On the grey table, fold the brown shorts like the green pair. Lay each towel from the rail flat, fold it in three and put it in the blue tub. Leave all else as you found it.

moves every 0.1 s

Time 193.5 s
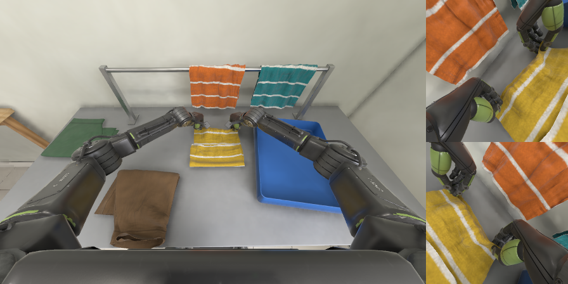C552 R528644383501600509467491594000t517545622i520559625m504557625r488554622l473556609e583589296 L480644384500600509464509407000t515452620i521445625m504447623r488450622l472447609e418588302 E500552

Rt500514494i500486495m500495498 L500497498
Rl500499500 L500498499t500504503i500505500r500499500l501500500
Rr500499500 Lt501496499i499506498m500502499l501497500
Rt500514494l500499500 L500499499t501497498i499503498m500499499r500495500l499495500
Lt500509500i500491500m500492500r499488501l497488501
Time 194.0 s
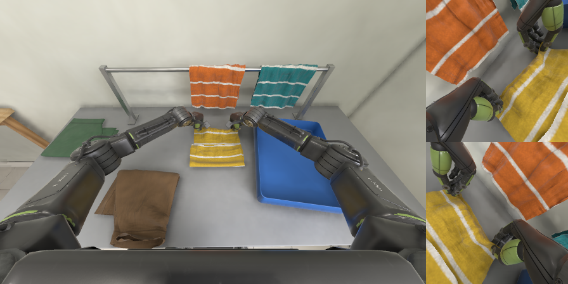C552 R528644383501600509467491594000t518545622i522559626m504557625r488552622l473554609e584588296 L480644383500600509464508407000t515457624i521447626m504449625r488449622l473448609e418587302 E500552

L500500500499500500500t500523501i500478501m500480502r500479501l499478501
L500500501t500526501i500479500m500479500r500477500l501476500
L500499501499500500500i500484499r501485499l502484499
L500500501499500500500t500509500m500490499r500491499l501492499
L500500501499500500500
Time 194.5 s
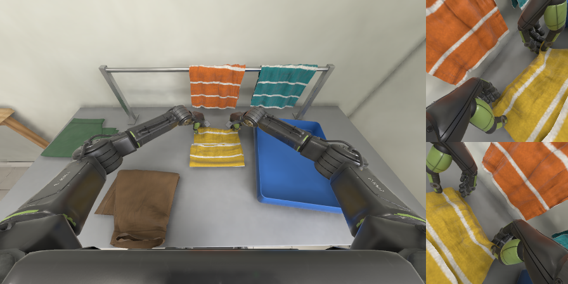C552 R528644383501600509467491594000t518545622i522559626m504557625r488552622l473554609e584588296 L480645384500600507464507407043t515483624i521423625m504426625r488424622l472421610e419587302 E500552

L500500501498500499500r500498500
L500500502
L500500502499500500500
L501500501499500500500
L500500501498499500500
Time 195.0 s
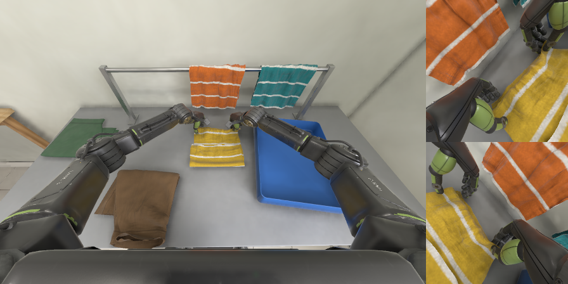C552 R528644383501600509467491594000t518545622i522559626m504557625r488552622l473554609e584588296 L480645386500600504464504407047t515484625i521422625m504422625r488422622l472420610e421587303 E500552

L500500501
L500500501499500500500
L500500501
hold
L500499500499500500500
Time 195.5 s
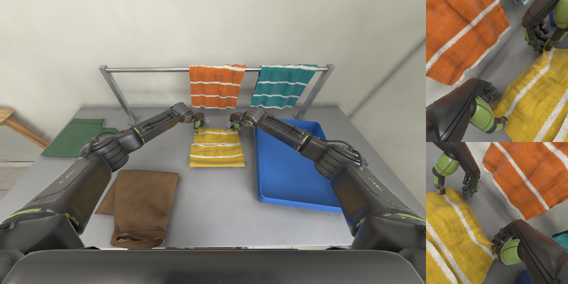C552 R528644383501600509467491594000t518545622i522559626m504557625r488552622l473554609e584588296 L480646387500600502464502407047t515484625i521422625m504422625r488422622l472420610e423586304 E500552

hold
hold
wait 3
L499499498
hold
hold
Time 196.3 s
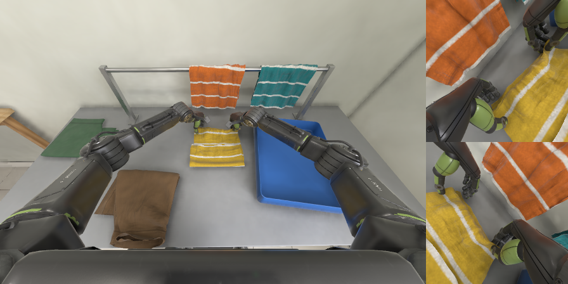C552 R528644383501600509467491594000t518545622i522559626m504557625r488552622l473554609e584588296 L480646387500600501464501407047t515484625i521422625m504422625r488422622l472420610e423586304 E500552

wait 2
L500501499
L500503499
L500504498
L500504498
L499504499
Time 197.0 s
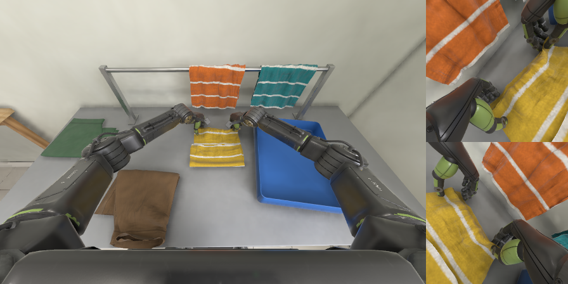C552 R528644383501600509467491594000t518545622i522559626m504557625r488552622l473554609e584588296 L480648387500600501464501407047t515484625i521422625m504422625r488422622l472420610e424587304 E500552

L499502499
L500500499
hold
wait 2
L500500498
L500502498
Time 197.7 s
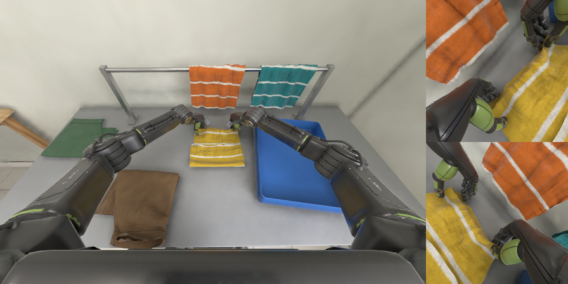C552 R528644383501600509467491594000t518545622i522559626m504557625r488552622l473554609e584588296 L480649387500600501464501407047t515484625i521422625m504422625r488422622l472420610e424587304 E500552

L500502499
L499502499
R500499499 L499503499
hold
hold
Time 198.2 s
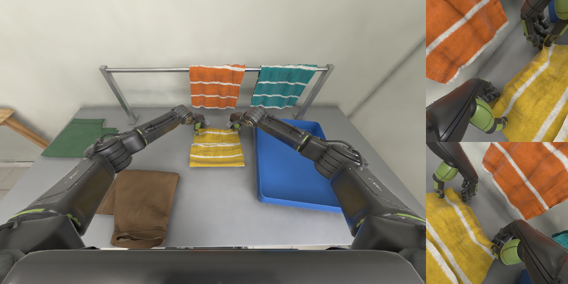C552 R528644383501600509467491594000t518545622i522559626m504557625r488552622l473554609e584588297 L480650387500600501464501407048t515485625i521422625m504422625r488422622l472420610e425588304 E500552

Lt501499500
L499503498500500500500t501498500
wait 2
Lt501495499i500502500m500501500r500506500l501506500
Lt501486498i500506499m501503499
Lt502478496i500511499m501505499
Lt501479495i500512498m500506499r500503500l500502500
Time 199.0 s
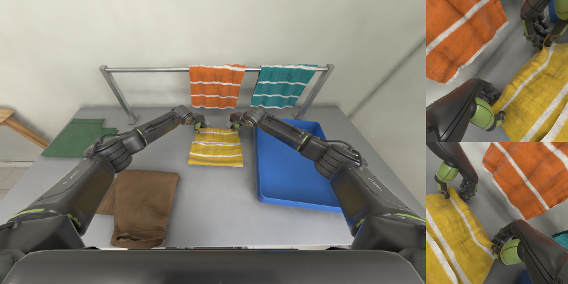C552 R528644383501600509467491594000t518545622i522559626m504557625r488552622l473554609e584588296 L480650387501600501464502407026t516469622i521429624m504426624r488427622l473426610e425588304 E500552

Lt501484496i500511498m500507499r500504500l500504500
L499502497500500500500i500508499m500507500r500506500l500506500
L499502498t500494499i500506499m500506499r500506500l500506500
Lt500498500i500504500m500505500r500505500l500505500
L499502498500500500500t500497500i500504500m500504500r500505500l500505500
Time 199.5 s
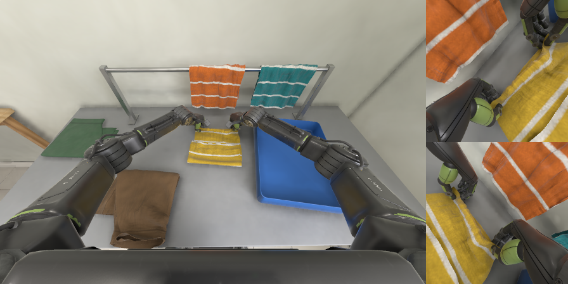C552 R528644383501600509467491594000t518545622i522559626m504557625r488552622l473554609e584588296 L480650387501600502464502407004t517457619i521441623m504436623r488435622l473433610e425588304 E500552

Lt500499500
L499503498t500495499i500504500m500504500r500504500l500504500
Lt500496500
L499503497500500501500t500493498i499505499m500504499r500503500l500503500
Lt500492497i499506498m500504499r500503500l500503500
L498504498500500500500t501491496i499507498m500504499r500503500
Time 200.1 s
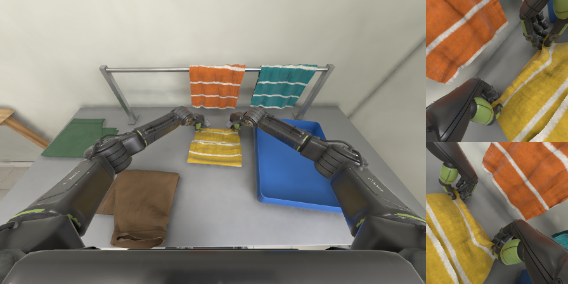C552 R528644383501600509467491594000t518545622i522559626m504557625r488552622l473554609e584588296 L480650387501600503464503407000t516456620i521442623m504440624r488441622l472439610e425588304 E500552

L498504498i500508498
Ll500501500
Lt501490496m500503499r500501500l500501500
Li500508497r500501500l500502500
L499503497m500503499
Lt501489496i499509498r500501500
L499503498500500500500
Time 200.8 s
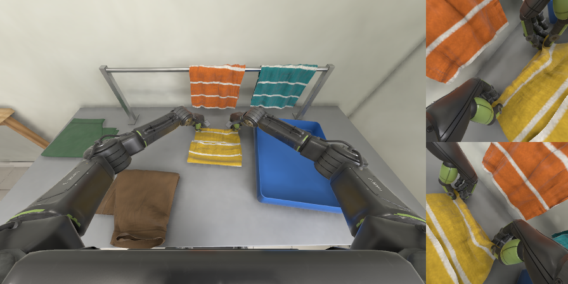C552 R528644383501600509467491594000t518545622i522559626m504557625r488552622l473554609e584588296 L480650387502600503464504407000t517456621i521442624m504442623r488444622l472442610e424588304 E500552

Li499509497m500503499r500501500
Lt501488495i500510496m500504499r500502500l500501500
L498504498t501487495
Li500510497
Ll500501500
L499499498m501504499
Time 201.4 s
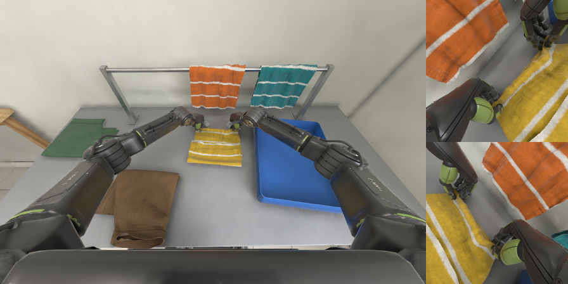C552 R528644383501600509467491594000t518545622i522559626m504557625r488552622l473554609e584588297 L480650387502600504464504407000t517456621i521442625m504443624r488446622l472444610e424588304 E500552

L499499497i499511496
L498498496500499501500t500487494r500501500l500501500
L498494494i499512496m500504498
L499490493501500501500
L499488493503500501500t501486494
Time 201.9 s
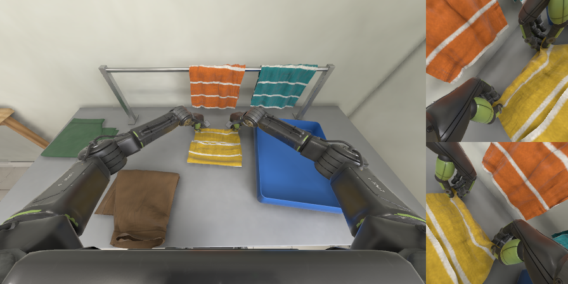C552 R528644383501600509467491594000t518545622i522559626m504557625r488552622l473554609e584588296 L480647385500600505465505407000t517456622i521442625m504444624r488447622l472445610e421588303 E500552

L499490494504500501500m500504499
L500493495r500501500l500501500
L500495496501500501500
Lm501504499
Li499513496
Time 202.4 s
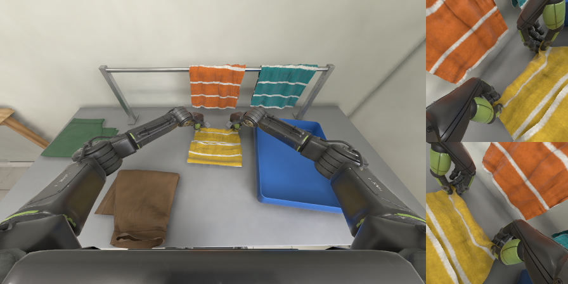C552 R528644383501600509467492594000t518545622i522559626m504557625r488552622l473554609e584588296 L479645383499600508465507407000t517456622i522443626m504446624r488448622l472446610e418588302 E500552

Lt501485494
Li499513495r500501500l500501500
Li498513495m500504498
R500497498501500500500 L500497499501500500500t500484493l500501500
R500494496502500500500 L500494497502500500500i498514495m500505498r500501500
R500491493503500500500 L499490495503500499500t501484493
R500489490504500500500 L499487493504500499500
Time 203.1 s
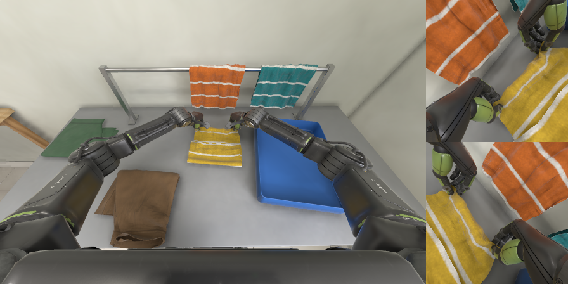C552 R528641381501599513467488594000t518545622i522559626m504557625r488552622l473554609e586589295 L479642382500599512465511407000t516456622i521442626m504446625r488449622l472447610e416588301 E500552

R500488487504500500500 L499486491505500500500l500501500
R500488485505500500500 L500486489506501500500
R500488484506500500500 L499487488507501499500
R500490483507500501500 L499489487507500499500
R499492482507500501500 L499492486507500500500
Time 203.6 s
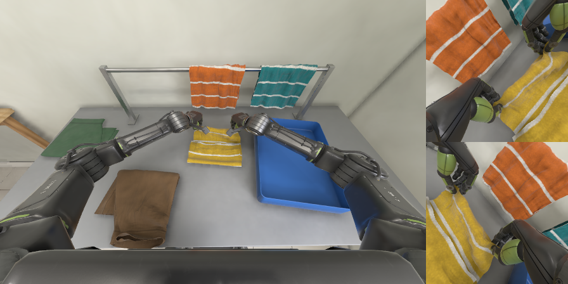C552 R528635373500597524468477592000t518545622i522559626m504557625r488552622l473554609e593591289 L479635377501597524464522409000t516456622i521442626m504446625r488449622l472448610e409590297 E500552

R499493481507500500500 L499493484508500500500
R499494480507500499500 L499493483508500500500
R499495479507500500500 L499495482507500500500e489505489
R499497480508500500500 L499497481507500500500
R499499480508500500500 L499499481508500500500
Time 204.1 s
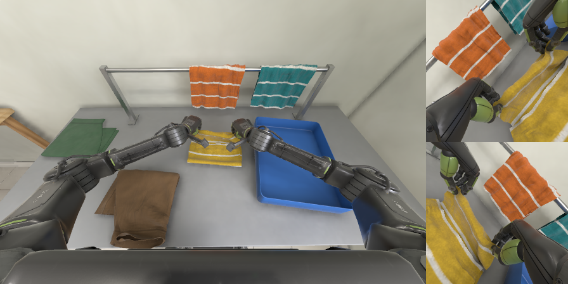C552 R527633363501592538467464587000t518545622i522559626m504557625r488552622l473554609e598595281 L479633368501593538464536414000t516456622i521442626m504446625r488449622l472448610e403594291 E500552

R499502480507500500500 L499502482508500500500
R499504480507500500500e505509485 L498504482507500500500
R499506480507500500500e505510484 L498506481507500500500
R499507480507500500500e503511483 L498507482507500500500
R498508481507500500500e502512483 L499508482507500500500
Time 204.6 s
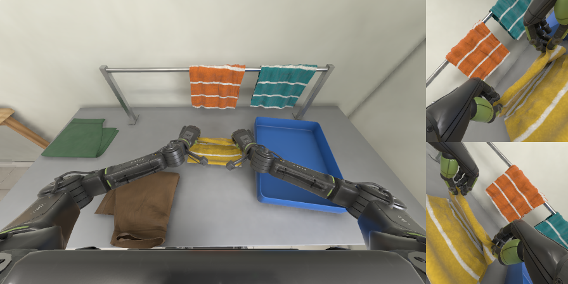C552 R527636353501586550467453582000t518545622i522559626m504557625r488552622l473554609e601601272 L478636359501586550464548420000t516456622i521442626m504446625r488449622l472448610e399601282 E500552

R498508483507500500500m500495498e501512483 L499508483507500500500
R499510484507500500500e500512483 L499510484507500500500
R499511485507500500500e499511483 L499511485507500500500
R499513486506500500500i499485495r500499500e498511484 L499513487506500500500
R499513487505500500500e498510485 L499513488505500500500
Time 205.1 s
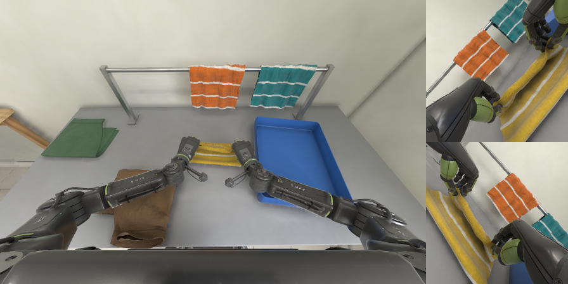C552 R526642346501580561467443575000t518545622i522559626m504556625r488552622l473554609e601607263 L477642352501579561464557426000t516456622i521442626m504446625r488449622l472448610e398607273 E500552

R500511490505500500500m501495498e498508488 L500511490504500500500
R500508493504500500500t500515494l500499500 L500508493504500500500
R500505495t500515493 L500505496
hold
Ri498485494m500494497
L500499499
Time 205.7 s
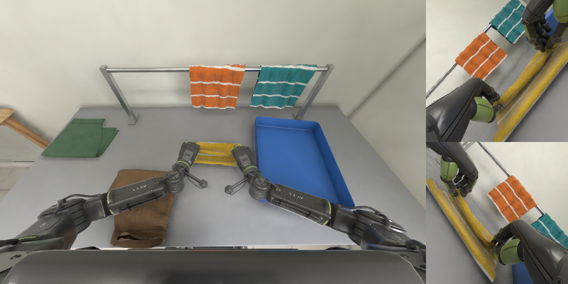C552 R526645343501577564467440573000t518544622i522559626m504556625r488551622l472553609e600610259 L477645350501577564464560429000t516456622i521442626m504446625r488449622l472448610e399610269 E500552

hold
R500499499t500514494i498486495m500496498l500501500 Lt501485494i500513495m500504498l500499500
Rt499503498i499494497m500502499r499507500l499507501 L499499499499500500500t500497498i500505497m500497499r499493501l499494500
R500499499498500500500t498487501i499506499m500510500r500514501l500511500 L499499498498500500500t499513501i500494499m500489500r500486501l499487500
R500499498497500500500t498480502i500511499m500513500r500517500l499516500 L499498498497500500500t498521502i500489499m500486500r500481501l500484500
R499498498496500500500t498479503i500513500m500511501l501512500 L500498498496500500500t499522502i500487500m500488501r500488499l501488500
